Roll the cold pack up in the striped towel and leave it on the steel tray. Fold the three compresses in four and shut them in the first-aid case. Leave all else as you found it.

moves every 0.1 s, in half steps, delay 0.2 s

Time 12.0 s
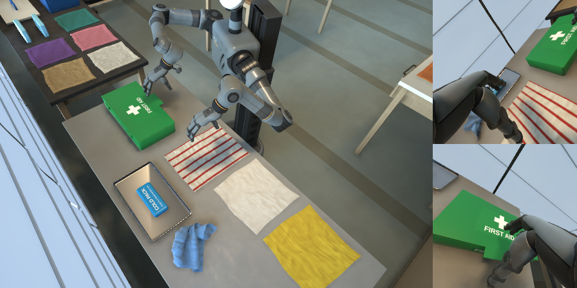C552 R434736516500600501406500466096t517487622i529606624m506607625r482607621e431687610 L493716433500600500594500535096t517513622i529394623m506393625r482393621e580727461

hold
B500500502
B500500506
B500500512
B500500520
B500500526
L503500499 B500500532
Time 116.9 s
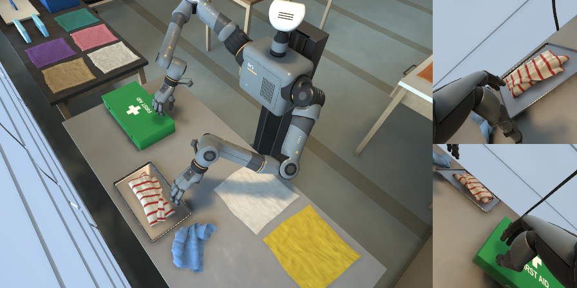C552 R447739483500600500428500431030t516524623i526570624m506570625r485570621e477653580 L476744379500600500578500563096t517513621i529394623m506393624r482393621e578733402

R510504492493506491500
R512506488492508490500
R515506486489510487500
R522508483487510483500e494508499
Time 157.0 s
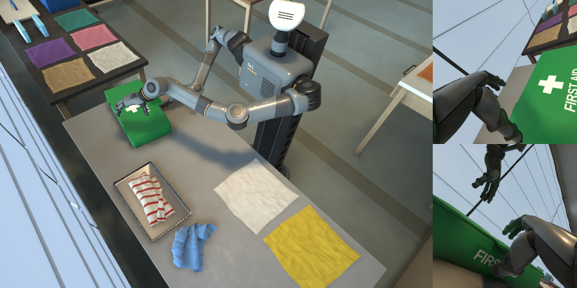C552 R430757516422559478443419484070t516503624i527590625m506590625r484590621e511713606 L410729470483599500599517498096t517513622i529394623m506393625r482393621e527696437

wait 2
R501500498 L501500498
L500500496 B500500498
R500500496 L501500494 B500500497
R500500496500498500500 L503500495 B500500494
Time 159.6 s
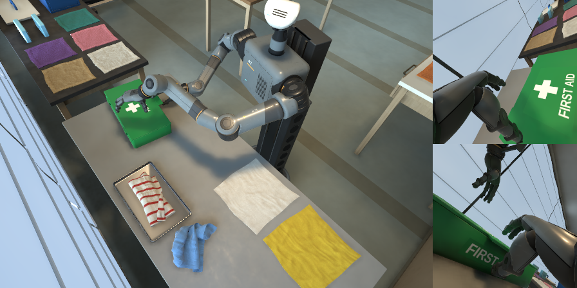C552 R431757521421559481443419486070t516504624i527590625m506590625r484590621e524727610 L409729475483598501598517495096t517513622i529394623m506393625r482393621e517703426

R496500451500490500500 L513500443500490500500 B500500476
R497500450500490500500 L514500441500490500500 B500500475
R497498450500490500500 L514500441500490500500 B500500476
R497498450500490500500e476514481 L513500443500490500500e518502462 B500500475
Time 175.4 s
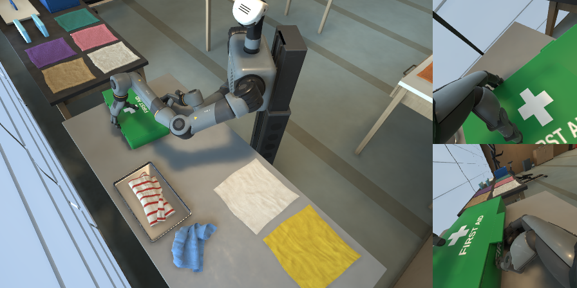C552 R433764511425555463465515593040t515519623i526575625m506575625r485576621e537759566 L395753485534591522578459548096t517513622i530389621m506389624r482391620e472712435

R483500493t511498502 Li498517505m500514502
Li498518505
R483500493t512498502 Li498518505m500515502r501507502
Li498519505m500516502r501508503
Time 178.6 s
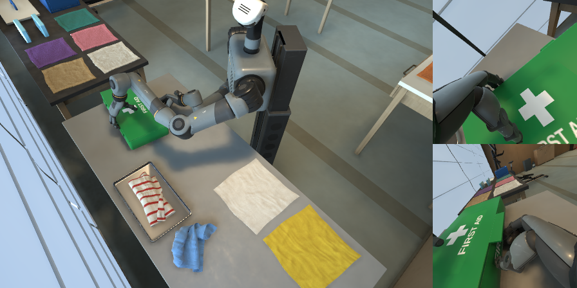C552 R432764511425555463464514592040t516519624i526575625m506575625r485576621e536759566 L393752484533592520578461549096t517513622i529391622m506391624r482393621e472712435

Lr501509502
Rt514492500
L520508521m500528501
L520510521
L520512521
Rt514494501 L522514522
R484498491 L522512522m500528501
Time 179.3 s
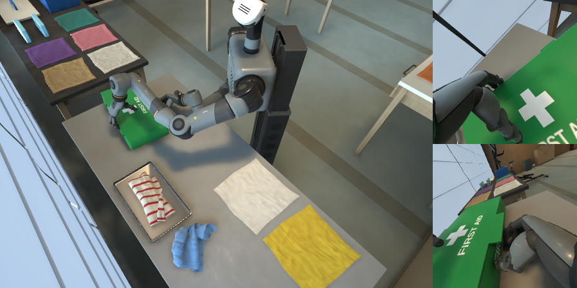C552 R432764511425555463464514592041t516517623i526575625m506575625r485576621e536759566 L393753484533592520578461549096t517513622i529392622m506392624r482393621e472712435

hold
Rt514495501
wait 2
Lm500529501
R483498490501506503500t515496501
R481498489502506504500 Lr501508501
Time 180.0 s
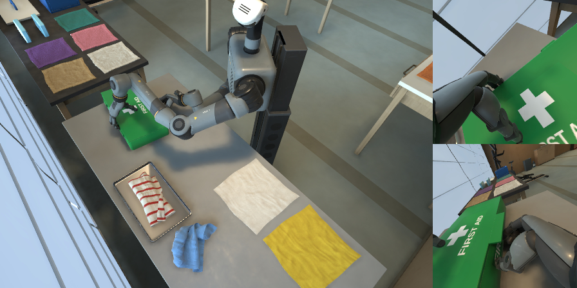C552 R432764511425555463464514592041t515517623i526575625m506575625r485576621e536759566 L393753484533592520578461549096t517513622i529392622m506392624r482393621e472712435

R481498489504506505500
R481498489505506507500
R483498490505506507500 Lr501508502
R483498490504506505500t515496501
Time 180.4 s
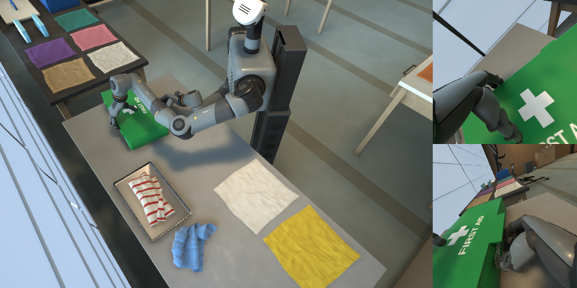C552 R432763510424555464464510593041t516518623i526575625m506575625r485576621e535759566 L393753484533592520578462549096t517513622i529392622m506392624r482393620e472712435

R481498489504506505500 Lm500530501
R481498489503506506500t514496501
R483500490503506506500 Lr501508503
R484500491506506506500
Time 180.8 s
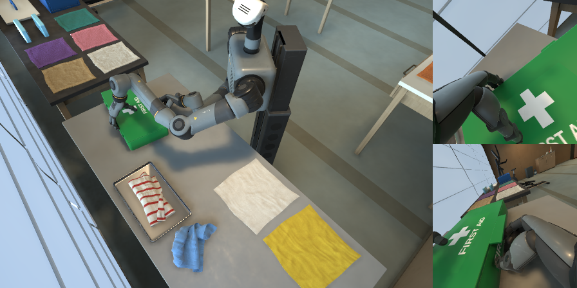C552 R431763510423554467464506593039t516519624i526575625m506575625r485576621e535759566 L393753483532592520578462549096t517513622i529392622m506392624r482393620e472712435

R483498490506506506500 Lm500531501
R480498491503506506500
R482498492503506506500
R483498490505506507500t513494501
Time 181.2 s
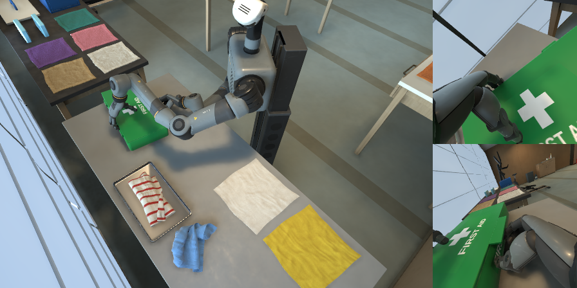C552 R431763510421553469464501593039t517520624i526575625m506575625r485576621e534759567 L393753483532592520578462549096t517513622i529392622m506392624r482392621e472712435

R483498490506504506500 Lm500532501
R481498489504504505500 Lr501509502
R481498489503506506500t513493501
R481498489505506507500t513492501
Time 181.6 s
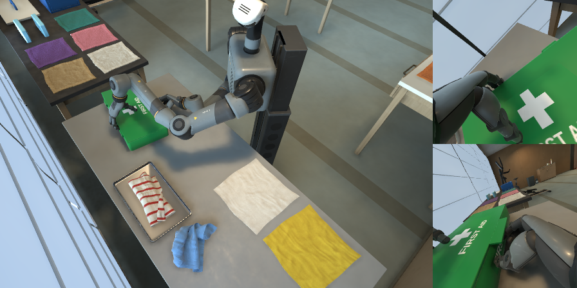C552 R431763510420553471464496593039t517520624i526575625m506575625r485576621e533759567 L393753483532592520578462549096t517513622i529392622m506392624r482392621e472712435

Lr501510502
Lm500533500
hold
Lr501510503
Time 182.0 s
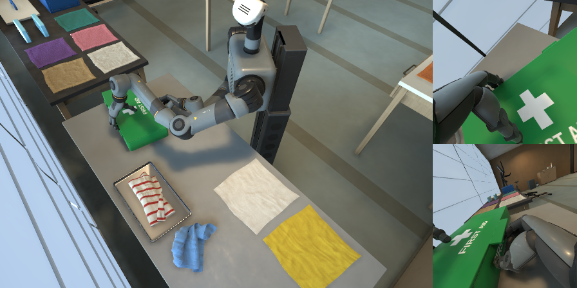C552 R432763510419552472464493593040t517518624i526574625m506575625r485576621e533759567 L393753483532592520578462549096t517513622i529392622m506392624r482392621e472712435

hold
Lm500534500r501511503
hold
Ri500502499
hold
Ri500503500 Lm500535500
Ri500504500 Lr501512503
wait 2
Ri500504501
hold
Rt513495500 Lr501512503
hold
Lm500535499
Rt509495501i500501500 Lr501512503
Rt503502501i500497500m500499500
Rt501507500i500494499m500497499 Lr501512503
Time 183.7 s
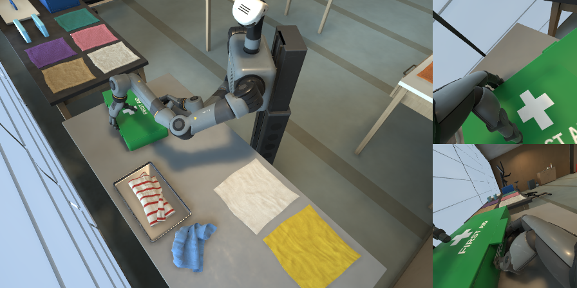C552 R432763510419552473464493593041t516518623i526576625m506575625r485576621e533759567 L393753483533592520578462549096t517513622i529393623m506392624r482393621e472712435

Rt502510499i499493499
hold
Rt505503501i500496500
R483494490t506498502i500498500m500501500 Lr501509502
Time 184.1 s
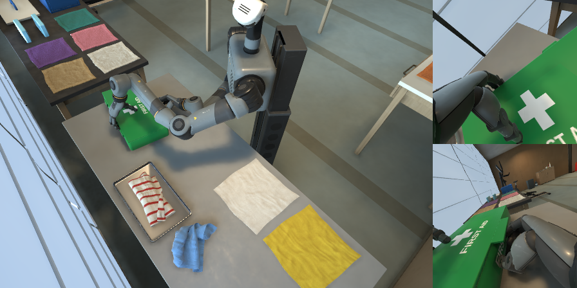C552 R431763510418551473465494594030t511527621i526573624m506572624r485576621e532759567 L393753484533592520578461549096t517513622i529394623m506395624r482395622e472712435

Rt506495502i500499500 Lm500531499r501508501
Rt506493503 Lm500531500
R482494487i500499500m500501501 Lr501507501
Rt507492503 Lm500530500r501506501
Rt507491503
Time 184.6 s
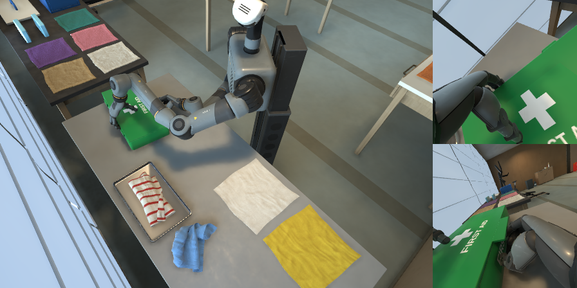C552 R431763510418552474466494594029t510530620i526576625m506574625r485576621e532759566 L393753484533592520578461549096t517513622i529394623m506395625r482396621e472712435

R482494487i500498500m500501500 Lr500505501
R482494487504500505500t507490503 Lm500529500
R483494485506500506500 Lm500529501r500504501
R483492485509500505500
R481492484509500505500i500498500 Lm500528501r500503502
R482490483508500507500
R484490484506500506500 L520508521r500503501
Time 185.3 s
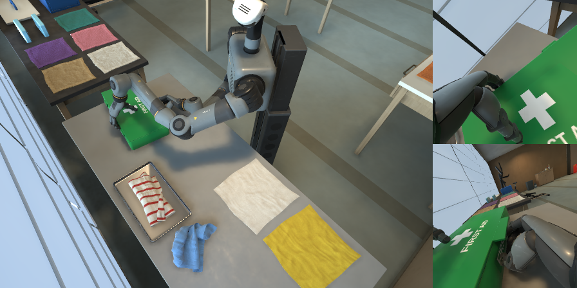C552 R431763510418552475466491594030t510529620i526576625m506575625r485576621e532759566 L393753484533592520578461549096t517513622i529394623m506394625r482395621e472712435

R483490485507498504500
R481490484509498505500 Lm500528501
R481490484509498505500 Lr500503501
R483490485507498504500 Lm500528501
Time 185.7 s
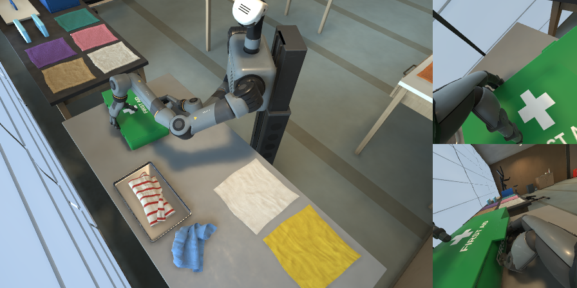C552 R431763510418552477466488593031t510529620i526576625m506575625r485576621e531759566 L393753484533592520578461549096t517513622i529394623m506394625r482394622e472712435

R483492485507500504500 Lr500503501
R483492485509500505500 Lm500528501
R483492485509498505500
R483492485509498505500 Lm500527501r500503500
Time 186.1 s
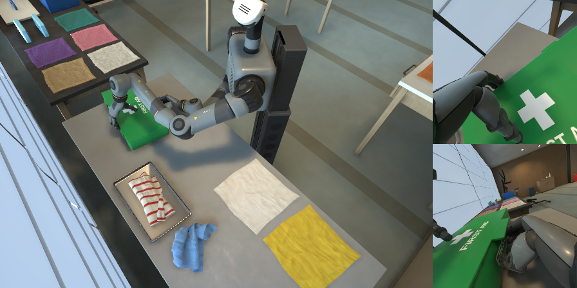C552 R431763510417552480467483593031t510528621i526576625m506575625r485576621e530759566 L393753483533592520578462550096t517513622i529394623m506393625r482394621e472712435

R481490484509498505500
hold
R483490485506498506500 Lr500503501
R483492485509498505500
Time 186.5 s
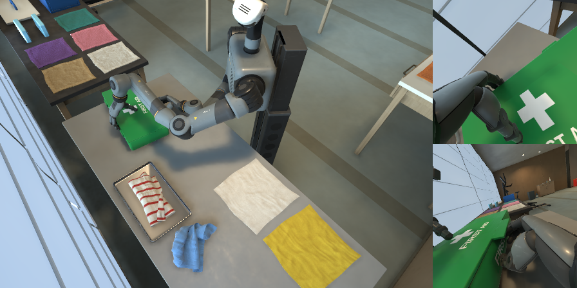C552 R431763510416551481467480592031t510528621i526576624m506575625r485576621e530759566 L393753483533592520578462550096t517513622i529393623m506393625r482393621e472712435

R483492485509498505500
R481490484509498505500
Lm500528500
R483492485
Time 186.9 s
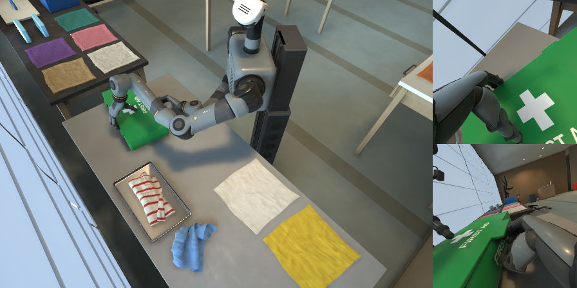C552 R431762510416551483467476591032t510527621i526575624m506575625r485576621e529759566 L393753483533592520578462550096t517513622i529393623m506393625r482393621e472712435

hold
hold
hold
Lm500528501r500504502
hold
hold
hold
Lr500505501
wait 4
Lr501505501
hold
Lm500529501
Lr501506502
hold
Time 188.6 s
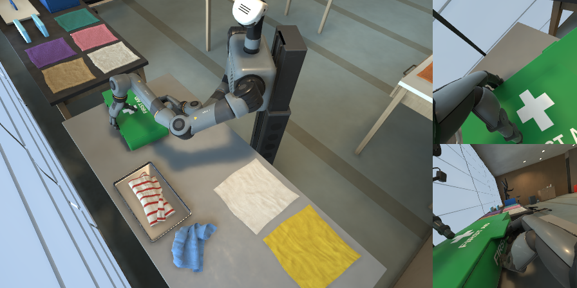C552 R431762509415551484467475591032t510527621i526575624m506575625r485576621e529759566 L393753483533592520578461550096t517513622i529393623m506393624r482393621e472712435

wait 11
Lr501507501
hold
hold
hold
hold
hold
hold
Lr501506502
hold
hold
Lr501507502
hold
L521510524
L521514524
L523518525m500529501
L521520524
L521522524
hold
hold
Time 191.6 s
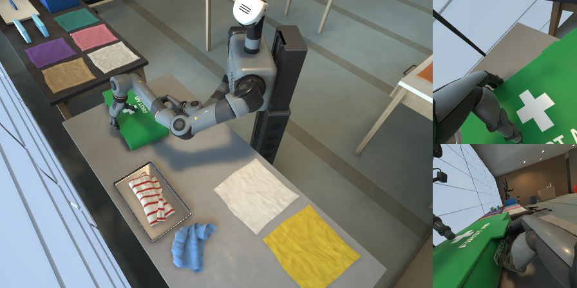C552 R431762509415551484467474591032t510527621i526575624m506575625r485576621e529759566 L393754484532593520578463550096t517513622i529394623m506393624r482393621e472713435

hold
Lm500528502
hold
Lr501506502
Lm500527502r501505502
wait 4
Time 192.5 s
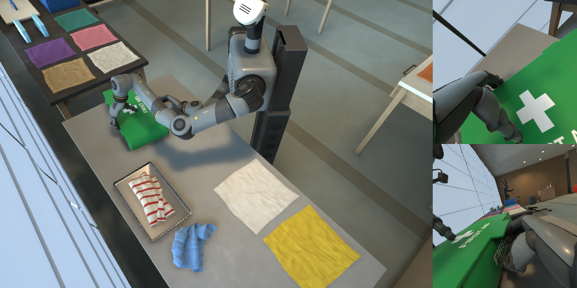C552 R431762510415551484468474591032t510527621i526575624m506575625r485576621e529759566 L394754484531593520579463550096t517513622i529394623m506393625r482393621e472713435

Lm500526502
hold
hold
hold
Lr500505501
hold
Lm500525502
hold
Lr500504501
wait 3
L520524521m500524502
L522528522
L522532522
L522534522
L520536521
L522534522
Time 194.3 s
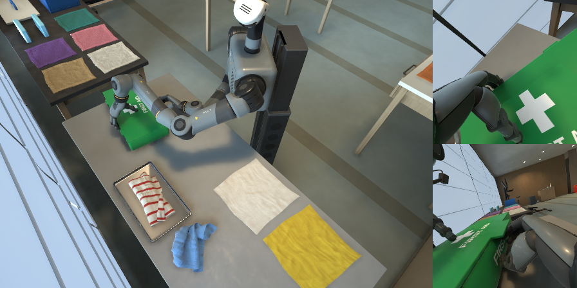C552 R431762510415551484468474591032t510527621i526575624m506575625r485576621e529759566 L394755484531593519579464550096t517513622i529394623m506393625r482393621e473713435

L522530522
Lm500523502
L520528521
R476498486
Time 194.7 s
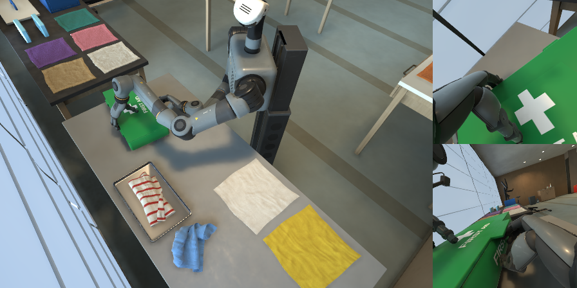C552 R432761510415551484468474591032t510527621i526575624m506575625r485576621e529759566 L394756484531593519579464550096t517513622i529394623m506393625r482393621e473714435

hold
hold
hold
Lm500522502r500504501
hold
hold
hold
hold
hold
hold
Lm500521502r500503501
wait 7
Lm500520502
hold
hold
R478500487500496500500 L519524518
R480500491496496500500 L518520517
R482502492490494497500 L514516515
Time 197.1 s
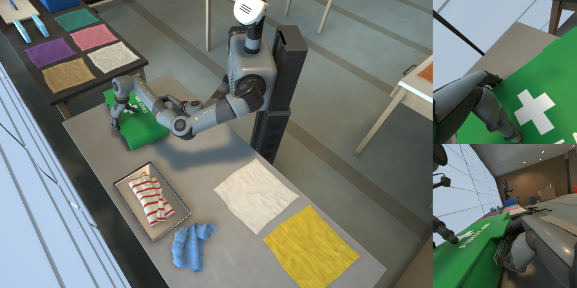C552 R432761510415551484467475591032t510527621i526575624m506575625r485576621e529759566 L394756484531593520579463550096t517513622i529394623m506393624r482393621e473714435

R485502494487494495500 L512510512r500504501
R489500496485494494500 L510506511m500519502r500503501
R492500498485492494500 L508502507m500518502
R494500499485492494500 L506496506r500501501
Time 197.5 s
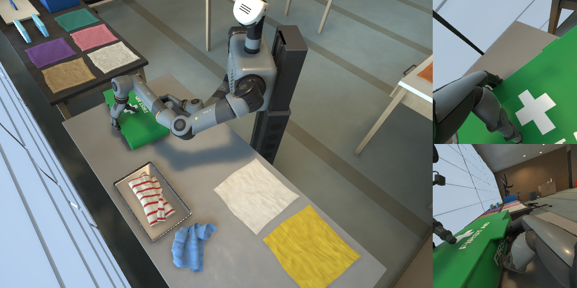C552 R432762511418552478465484592033t510526621i526575625m506575625r485576621e532759567 L394756484533592521578461549096t517513622i529396624m506396625r482395622e473714435

R497500501483494493500 L504492505m500515501r500498500
R499500502483496493500 L503488502m500513501r500497499
R502498504485496494500 L503486502m500511500
R503498502489496496500 L503488502m500508500
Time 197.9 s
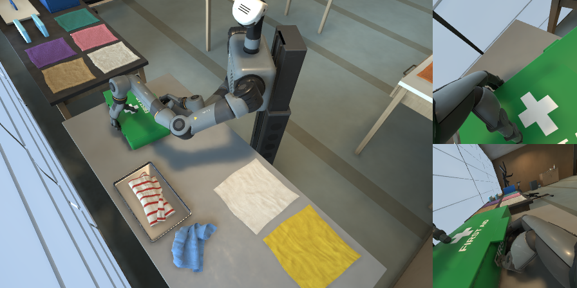C552 R433763511422554469461496592034t512524622i526574625m506575625r485576621e535759569 L393755483535591522577459548096t517513622i528400625m506400626r482394622e472713435

R502498501493498496500 L503490502i499508502m500505500
R501498503497498498500 Lm500503500
R500498500t502496501i500501500 Lm500501500
Rt503496501 Li499506501m500499500
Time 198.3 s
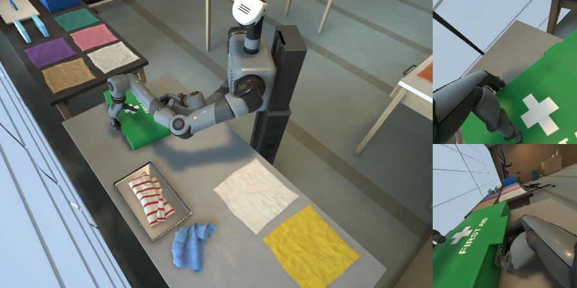C552 R433763512424554464459503591036t515522623i526574625m506575625r485576621e537758570 L393753483536591522577458548094t517513622i528402626m506402626r482393621e472712435

Rt503496501 Lm500497499
Rt503496501 Li499505500m500496499
Lm500495499
Rt503496500 Li499505501m500494499
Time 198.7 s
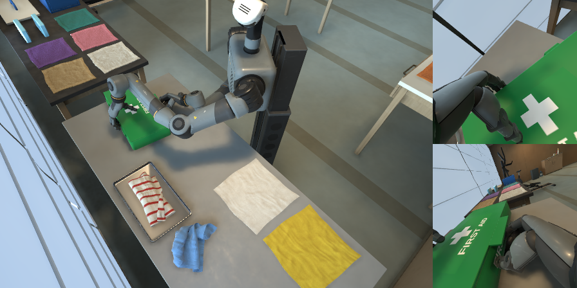C552 R433763512424554464458503591039t516519624i526575625m506575625r485576621e537758570 L393753483536591522577458548096t517513622i528401625m506399625r482393621e472712435

Rt503491500i501506500m500506500r500505500 Li499508502
R500498500t503484500i501511500m500511500r499511500
R499498502498502499500t503477499i501516500m500516500r499515500 Li499507501
Rt503472497i502517500m500517500r498517500
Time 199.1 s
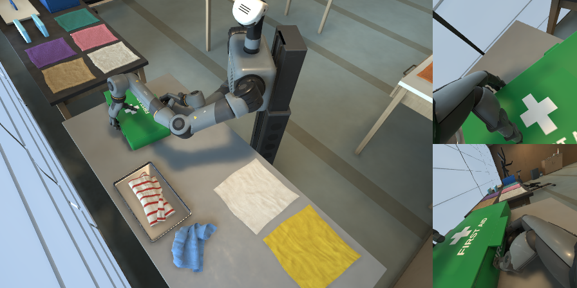C552 R433763512424554464459503591056t517510624i527583625m506583625r484583621e537758571 L393753483536591522577458548096t517513622i528401625m506394624r482393621e472712435

R497500501t504472495i502517500m500518500r498517500
R498500503t504477493i501513500m500514500 Li499509502
R500498504498502499500t502486494i501507499r499508499 Li499510502
R500498504t500495496 Li499510502
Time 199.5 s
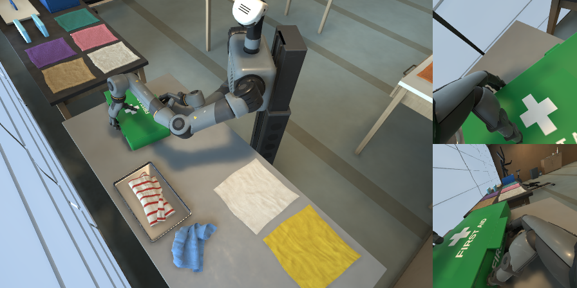C552 R433763513424554464459504591096t520480619i529602625m506602625r483601622e537758571 L393753483536591522577458548096t517513622i528401625m506394624r482393621e472712435

R500498504t498508504 Li499508501
R500500507t497513506r500501500 Li499507501
R500500507498500499500i500499500 L502498504
R499500506t499511504i500497501m500499500 Li499508502
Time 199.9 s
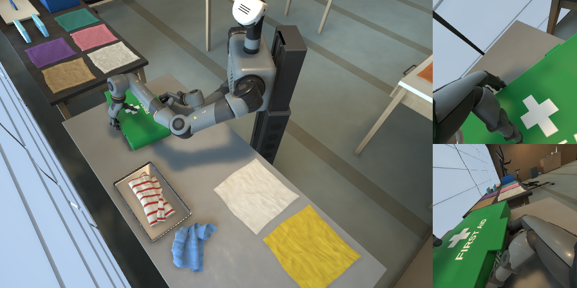C552 R433763514424554464460505591096t518481620i529604624m506605625r482605621e538758571 L393753483536591522577458548096t517513622i528404626m506394624r482393621e472712435

R500498504498502499500t500512503i500496501m500498500
R500498504t501503501i500503499m500501500 Li499506501
R498498503m500501500 Li500505500
R498500503 Li500504500
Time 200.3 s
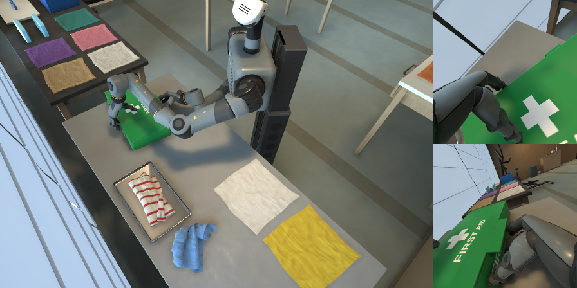C552 R433763515425555463460506591093t516491623i528599626m506604625r482605621e538758571 L393753483536591522577458548096t517513622i528404626m506394624r482393621e472712435

Rt502498500
Ri500503499 Li500503501
Rt502499500
Rt502500500
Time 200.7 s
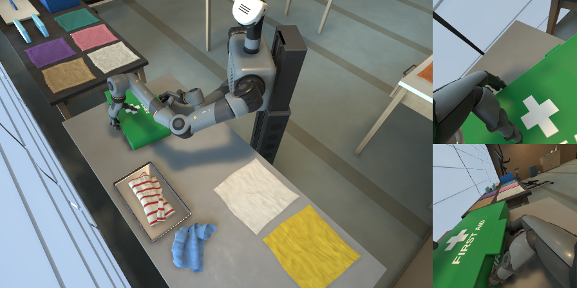C552 R432763515425555464460506592096t516488622i529603625m506605625r482605621e538758571 L393753483536591522577458548096t517513622i528404626m506394624r482393621e472712435

hold
hold
Li500503500
hold
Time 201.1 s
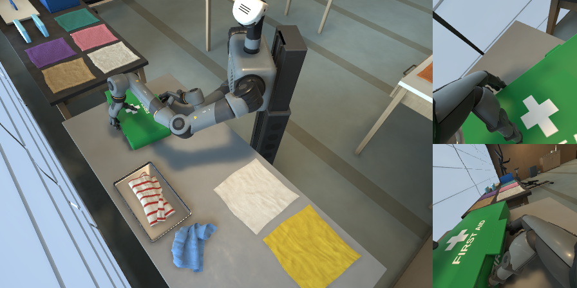C552 R432763515425555463460506591096t517488622i529604624m506605625r482605621e538758571 L393753483536591522577458548096t517513622i528403626m506394624r482393621e472712435

R498498499
R498496499t502501501 L500500500501500498500
R498494499502500504500 L498498499502500497500
R497492498504500505500t503502501e489498507 L498498499502500497500
R497490498507500504500 L499498497502500497500
R497486498509500505500 L498498496503500495500i500504501
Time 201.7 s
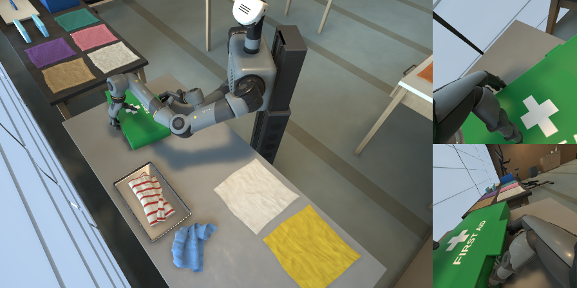C552 R432763515424554464460504591096t517488622i529604624m506605625r482605621e537758572 L393753483538590523576456547096t517513622i528403625m506394624r482393621e471711436

R495486497509498505500 L498498496504502493500
R495486497509498505500t501503501 L498498496504502493500
R495486497510498506500t500503501 L498498496503500495500i499505501
R495488497510498506500i500502500 L499498497503500495500
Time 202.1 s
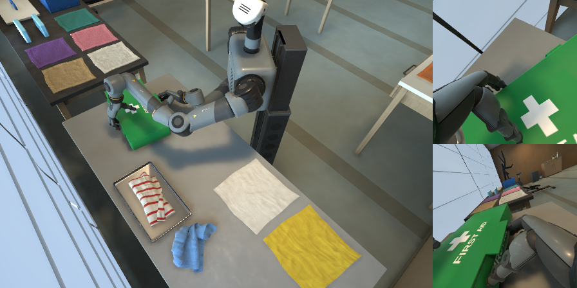C552 R432760515423554465458499591096t518488622i529603624m506605625r482605621e536758573 L393752483541588525575452546096t517513622i528403625m506394624r482393621e471710437

R495486497510500506500t500503501 L499498497503500495500
R495486497510500506500t500503501i500503499 L498498496503500495500i499506501
R495486497509498508500 L499498497503500495500
R495488497509498508500t500503501i500504499 L499498497504500493500
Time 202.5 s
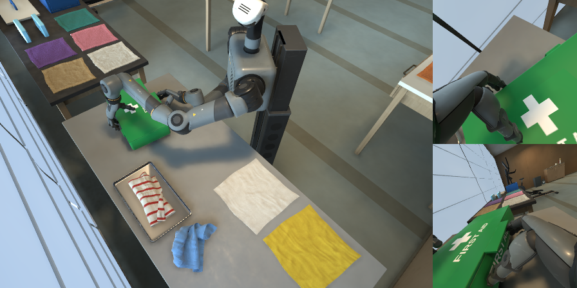C552 R431758515422553467458493590096t518489622i529602625m506605625r482605621e534758573 L392752482544585527573448545096t517513622i528403625m506394624r482393621e470708439

R495488497509500505500 L499498497504502493500
R495488497509500505500 L499498497
R497488498509500505500t500503501 L501498498502500497500
R497492498
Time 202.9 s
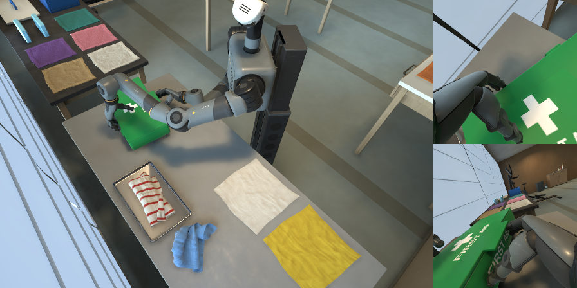C552 R430756514420552468456487589096t517488622i529605624m506605625r482605621e533758574 L391751482548583529571444543096t517513622i528402625m506394624r482393621e469707440

L503500499
Ri500501500
hold
hold
